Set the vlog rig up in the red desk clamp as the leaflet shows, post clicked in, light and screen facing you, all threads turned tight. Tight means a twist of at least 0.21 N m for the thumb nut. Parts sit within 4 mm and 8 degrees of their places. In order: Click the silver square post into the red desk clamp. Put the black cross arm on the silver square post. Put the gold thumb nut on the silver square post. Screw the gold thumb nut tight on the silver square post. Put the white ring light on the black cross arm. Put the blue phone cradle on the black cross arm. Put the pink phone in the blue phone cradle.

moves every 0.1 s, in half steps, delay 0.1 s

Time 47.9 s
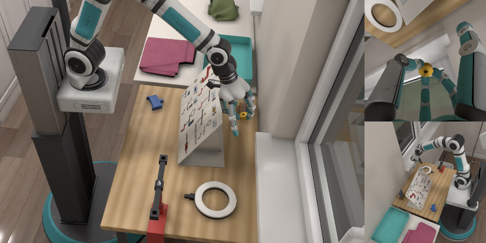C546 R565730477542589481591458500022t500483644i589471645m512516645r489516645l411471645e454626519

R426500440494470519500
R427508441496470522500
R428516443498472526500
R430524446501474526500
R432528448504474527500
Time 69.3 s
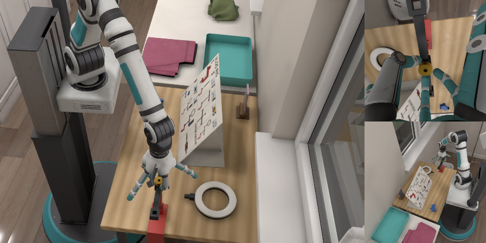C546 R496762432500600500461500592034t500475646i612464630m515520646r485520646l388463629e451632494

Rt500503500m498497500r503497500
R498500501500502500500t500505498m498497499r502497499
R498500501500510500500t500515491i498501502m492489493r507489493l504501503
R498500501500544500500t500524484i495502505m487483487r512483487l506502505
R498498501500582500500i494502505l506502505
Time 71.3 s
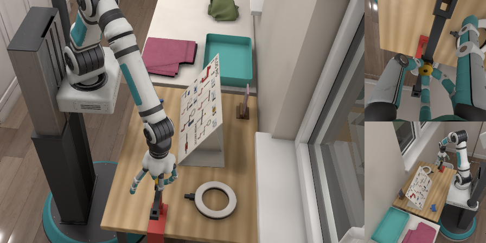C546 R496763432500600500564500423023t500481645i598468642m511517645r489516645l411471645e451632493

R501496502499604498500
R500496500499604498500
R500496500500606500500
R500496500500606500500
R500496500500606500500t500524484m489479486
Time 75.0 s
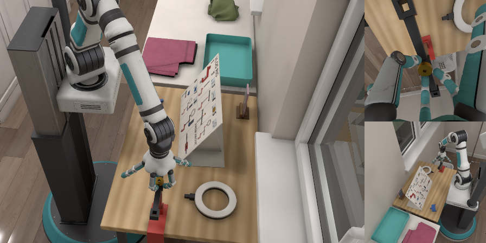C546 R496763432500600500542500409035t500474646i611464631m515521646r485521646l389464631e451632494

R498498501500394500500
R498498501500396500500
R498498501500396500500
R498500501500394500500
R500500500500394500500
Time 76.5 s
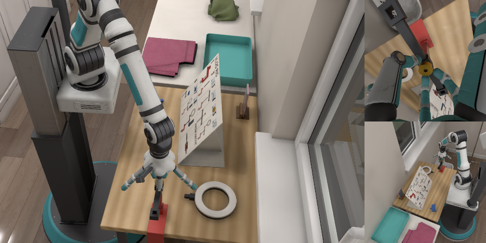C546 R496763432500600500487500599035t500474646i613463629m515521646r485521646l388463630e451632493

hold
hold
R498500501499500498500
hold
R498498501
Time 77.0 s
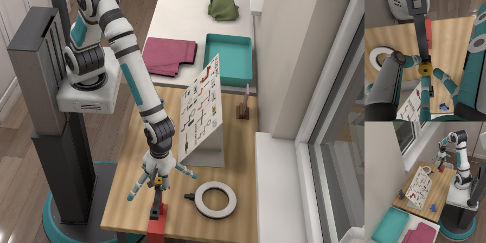C546 R496763432500600500460500592035t500474646i613463629m515521646r485521646l388463630e451632493

Rt500501500m499499500r501499500l499500499
Rt500504500m497496500r503496500
R498496501501500502500
Rt500504500m497496500r503496500
R498498501500502500500t500501500m499499500r501499500
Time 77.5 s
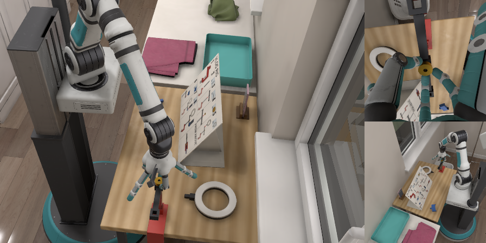C546 R496762432500600500460500592028t500478646i613463629m513518647r487518647l389464631e451632494

Rt500507497i498501502m496495497r504495497l499500499
R498498501500508500500t500515491i494502505m491488492r509488492l502501502
R498498501500544500500t500522486m488483487r512483487l505502504
R498498501500584500500t500520487i494502505m488484488r512484488l507502505
R498496501500602500500t500521486i494502505m487483487r512483487l507502505
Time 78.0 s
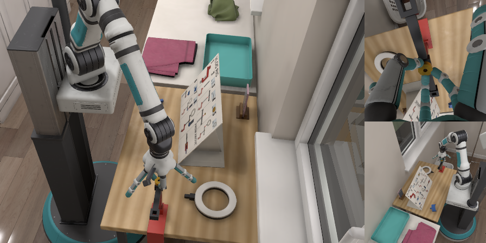C546 R496763432500600500481500598022t500481645i608465633m512515645r489516645l393466634e451632494

R498496501500606500500t500523485i494502505m485483487r513482487l506502504
R498496501500606500500t500523484i494502504m485482486r513481486l506502504
R498496501500606500500i494502504l507502504
R498496501500606500500i493502504l507502504
R498496501500606500500i493502504l507502504
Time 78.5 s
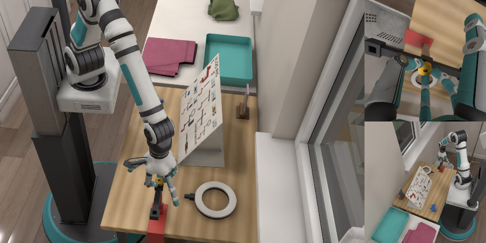C546 R496763432500600500571500570022t500482644i599468640m512515645r489515645l403468641e451632493

R498496501500606500500i493502504l507502503
R498496501500606500500i494502503l505502503
R498496501500606500500
R498496501498606501500
R498496501500604500500
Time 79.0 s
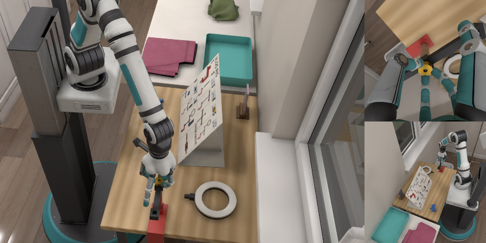C546 R496763432500600500598500480022t500482644i591471644m512515645r489515645l410471645e451632493

R498496501500604500500t500523485i499500501m484482486l501500500
R498496501500606500500
R498496501500606500500
R498496501500606500500
R498496501500606500500
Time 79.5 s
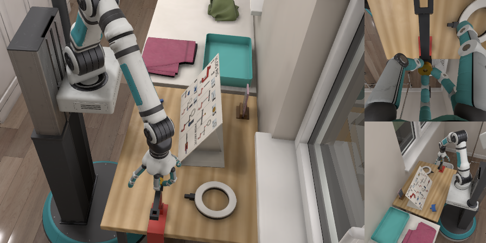C546 R496763432500600500539500408022t500482644i590471645m512515645r489515645l411471645e451632493

R498496501500606500500
R498496501500606500500
R498496501500606500500r515482486
R498496501500606500500
R498496501500606500500
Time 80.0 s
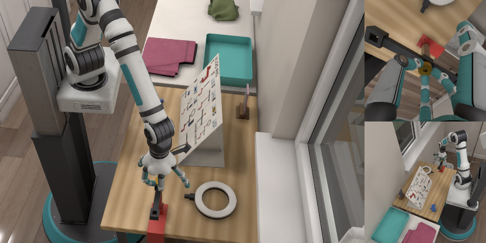C546 R496763432500600500446500416022t500482644i590471645m511515645r489515645l411471645e451632493

R498496501500606500500
R498496501500606500500
R498496501500606500500m484483485
R498496501500606500500
R498496501500606500500
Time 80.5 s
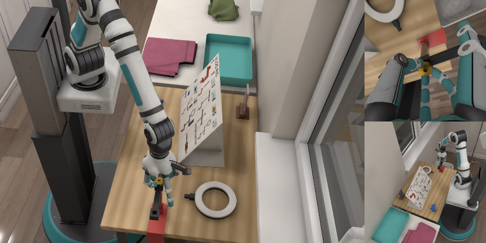C546 R496763432500600501400500498022t500482644i590471645m511515645r489516645l411471645e452632493

R498496501500606500500
R498496501498598501500
R498496501498562501500
R498496501500524500500
hold
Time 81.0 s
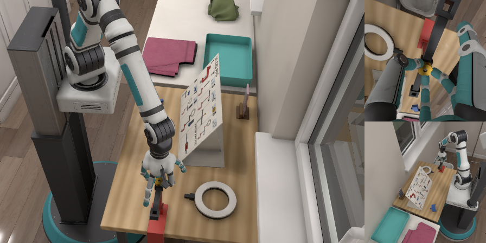C546 R496763432499600500427499568022t500482644i590471645m511515645r489516645l411471645e452632493

hold
Rt500512494m491491494r508490494
Rt500499500m500499500r500499500
Rm500501500r500501500
R498498501499494498500
R498498501499458498500t500500499m500501499r500500499
R498498501500418500500r500500499
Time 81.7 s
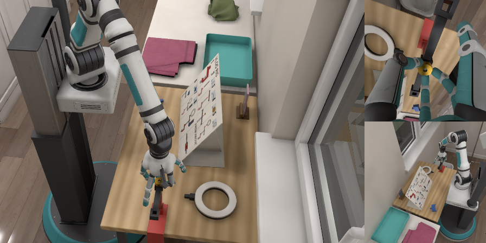C546 R496763432500600500424500565026t500479645i590471645m512517646r487517646l411471645e451632493

R498500501500398500500t500498499m501501499r500501499
R498500501500394500500r500501499
R498498501500394500500m502500500
R498498501500394500500t500500501i504499498m502501500r499502500l496499498
R498498501500394500500t500499501i511497494m501502501r499502501l489497494
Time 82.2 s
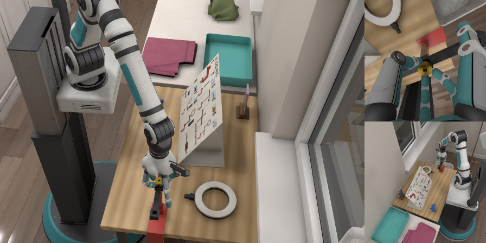C546 R496763432500600500401500486029t500477644i589471645m513518645r487518645l411471645e451632493

R498498501500394500500t500499501i511497494l489496494
R498498501500394500500i508497495l491497495
R498500501500394500500t500498501i509497493m501501501l490497494
R498500501502394499500i508497493l490497492
R498498501502394499500t500498501i510497492r499501500l491497493
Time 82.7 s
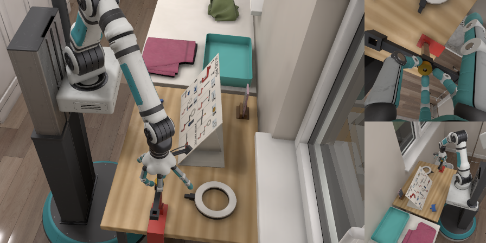C546 R496763432500600500456500410033t500476645i601467639m514520646r486520646l398467638e451632493

R498498501500394500500i508498494
R498498501500394500500i505498496l494498494
R498498501500394500500i502499498r500500501l496499496
R498498501500394500500l497499497
R498498501500394500500l496499496
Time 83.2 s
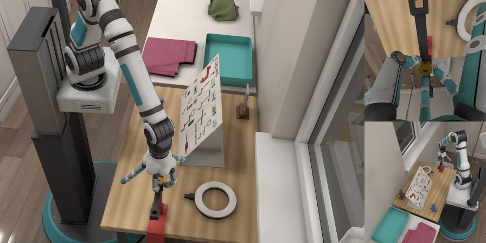C546 R496763432500600500550500414035t500475646i612463630m515521647r485521646l390464632e451632493

R498498501500394500500i502500498l496499496
R498498501500394500500
R498500501500394500500
R498500501500394500500i503499497
R498498501500394500500
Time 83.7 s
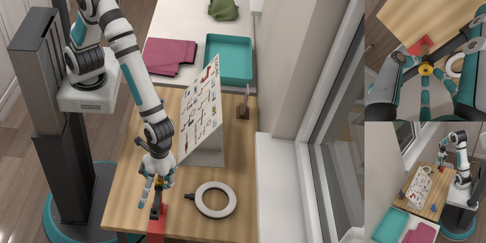C546 R496763432500600500600500494035t500475646i611464631m515521647r485521647l389465631e451632493

R498498501500394500500l497498497
R498498501500394500500
R500498500500394500500i502499498l497499497
R500498500502394499500l499500499
R498498501502394499500
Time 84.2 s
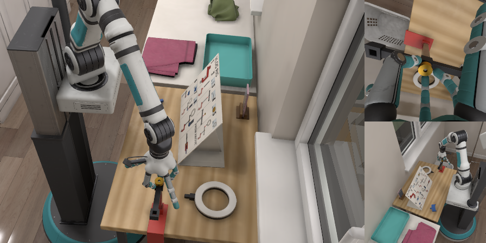C546 R496763432499600500552500585035t500475646i612464630m515521647r485521647l387463629e452632493

R498498501499396498500i500500499
R498498501499394498500
R500498503500400500500
R498500501500438500500i503499497l498499498
R498500501500478500500i504499496
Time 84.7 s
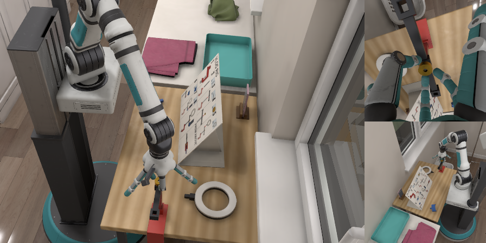C546 R496763432500600500469500595035t500475646i610464632m515521647r485521647l389464631e451632493

Ri504499496
Ri504499496
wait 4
R498500501
hold
hold
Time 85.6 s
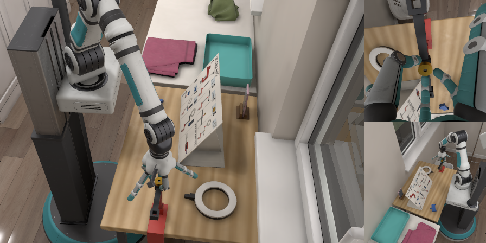C546 R496763432500600500460500592035t500475646i611464631m515521647r485521647l387463629e452632493

hold
Rt500503501i502499498m498497500r503496500
R498496501499500498500t500506501m496494500r503495500
Rt500509500m496494500r504495500
Rt500506500r504495500
R498498501500502500500t500506497i501500499m497496497r504495497l501500501
R498500501500510500500t500517490i498501501m491487491r510486491l503501503
